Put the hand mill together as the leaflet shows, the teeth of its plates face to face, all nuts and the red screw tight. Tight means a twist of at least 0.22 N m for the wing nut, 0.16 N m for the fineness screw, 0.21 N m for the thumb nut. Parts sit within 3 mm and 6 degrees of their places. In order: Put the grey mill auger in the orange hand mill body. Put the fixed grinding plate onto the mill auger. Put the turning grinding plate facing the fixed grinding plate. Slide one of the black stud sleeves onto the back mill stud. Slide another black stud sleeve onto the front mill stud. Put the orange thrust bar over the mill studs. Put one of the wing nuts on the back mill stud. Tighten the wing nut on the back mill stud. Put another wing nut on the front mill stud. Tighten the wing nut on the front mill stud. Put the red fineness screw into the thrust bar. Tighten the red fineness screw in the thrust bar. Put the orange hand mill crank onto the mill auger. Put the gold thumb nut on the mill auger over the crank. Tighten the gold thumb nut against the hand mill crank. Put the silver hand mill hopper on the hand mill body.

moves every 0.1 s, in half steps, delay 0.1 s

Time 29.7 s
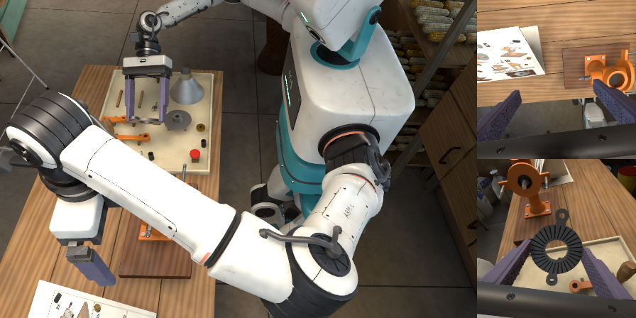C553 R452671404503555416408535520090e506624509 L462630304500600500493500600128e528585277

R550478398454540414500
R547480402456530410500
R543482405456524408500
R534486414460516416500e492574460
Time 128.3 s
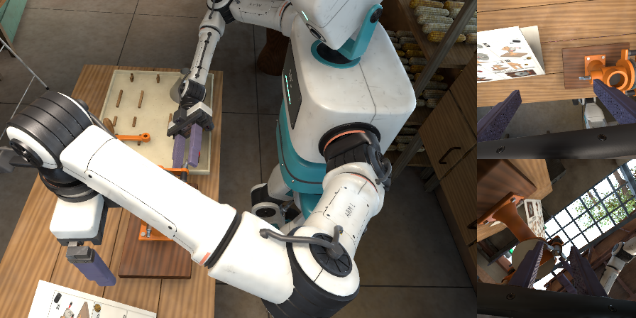C553 R482664364502500400578438502047e499635498 L462630304500600500493500600128e528584277

R500500500497500608500
R500500500497500606500
R499500502497500606500
R500500500497500608500
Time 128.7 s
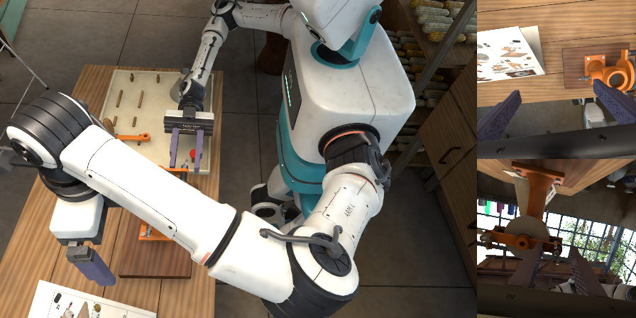C553 R482664364502500400599516502047e502641499 L462630304500600500493500600128e528584277

R500500500497502608500
R500500500497502608500
R502500501497500606500e512522502
R500500500499500607500
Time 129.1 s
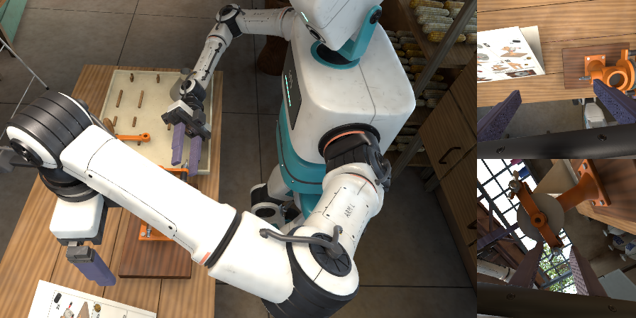C553 R482665364502500400555584501047e506648500 L462630304500600500493500600128e528584277

R500500500499500609500
R500500500497500608500
R502500501497500594500
R500500500498500571500
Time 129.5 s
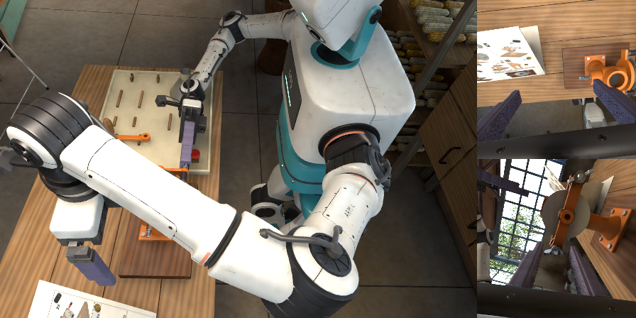C553 R482665364502500400477597500047e509654500 L462630304500600500493500600128e528584277

R500500500499500544500
hold
R500500500499500502500
hold
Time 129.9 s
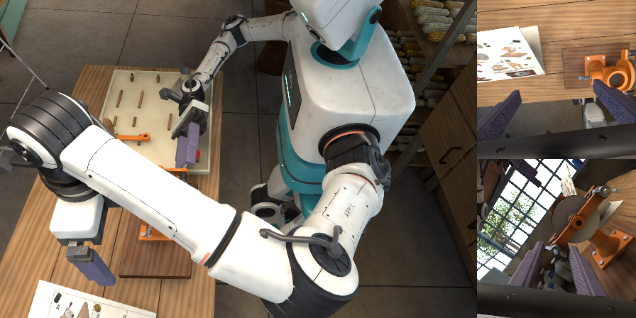C553 R482665364502500400451587499047e511657500 L462630304500600500493500600128e528584277

R500500500500500500460
R500500500500500500460
R500500500500500500460
R500502500501500498461
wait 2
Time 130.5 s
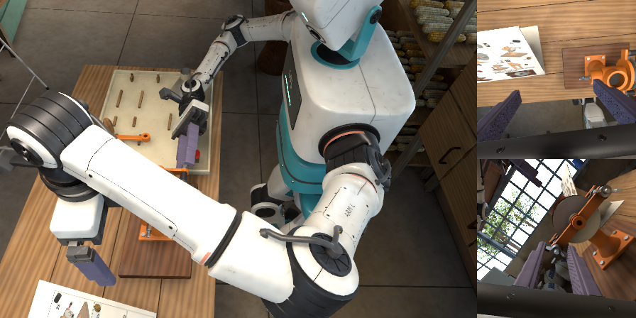C553 R482664364502500400451587499038e511657500 L462630304500600500493500600128e528584277

R500500500500500479500
R500500500501500439500
R500500500503500413500
R500500500504500404500
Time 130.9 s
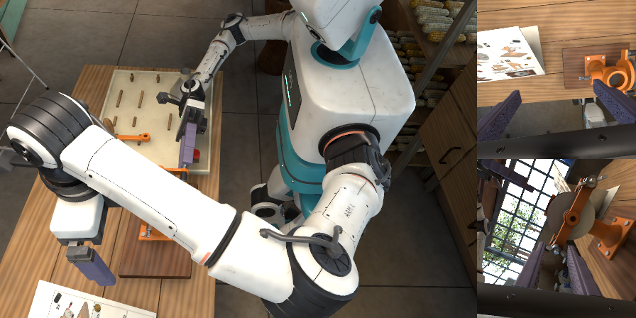C553 R482664364502500400480598499038e510655500 L462630304500600500493500600128e528584277

R500502500502500402500
R498502499502500404500
R498502499504500404500
R498502499504500404500
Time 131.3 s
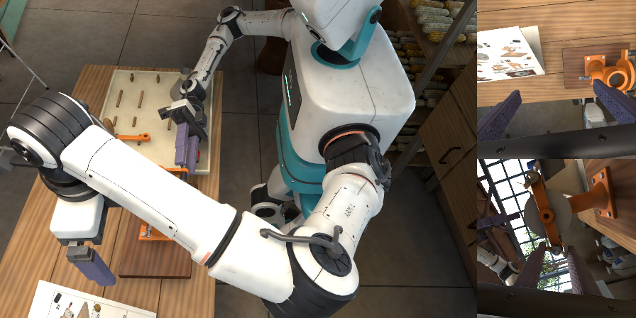C553 R482664364502500400551586501038e507650500 L462630304500600500493500600128e528584277

R500502500502500404500e482468496
R500502500502500404500
R500502500504498403500
R500502500504498403500
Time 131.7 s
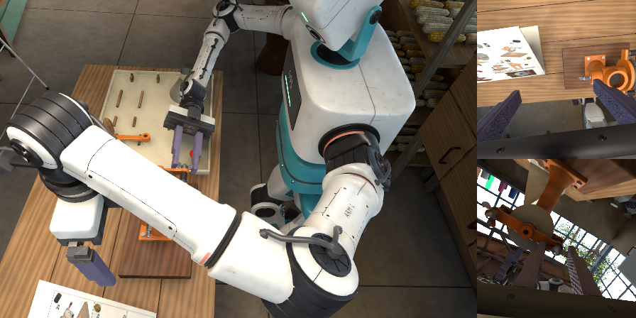C553 R482664364502499400596529502038e503644500 L462630304500600500493500600128e528584277

R500502500504500404500
R500502500504500404500
R500502500502498402500
R500502500502498402500
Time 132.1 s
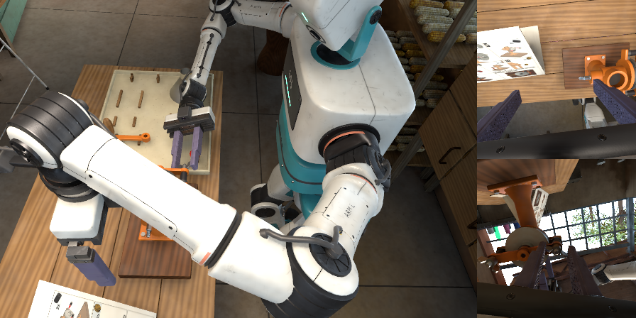C553 R482664364502500400591458502038e500638499 L462630304500600500493500600128e528584277

R500500500501500425500
R498500499502500463500
hold
R498500499501500498500
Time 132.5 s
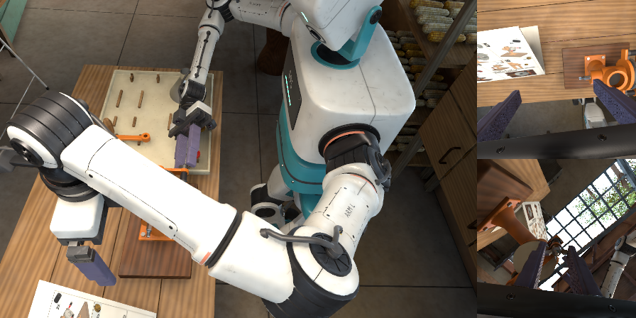C553 R482664364502500400564423502038e498633497 L462630304500600500493500600128e528584277

hold
R498500499500500500514
R498500499500500500509
hold
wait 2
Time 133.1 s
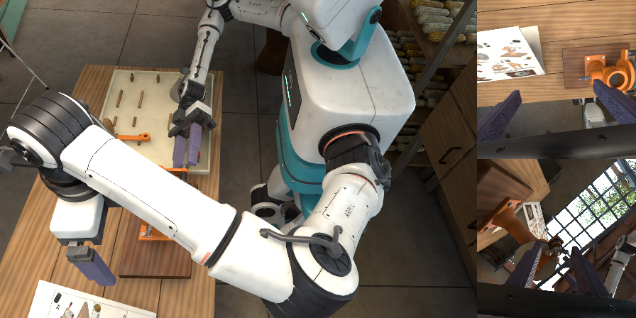C553 R482665364502500400564423501052e498633497 L462630304500600500493500600128e528584277

hold
R502500513
R500500538
R501492557511498525500
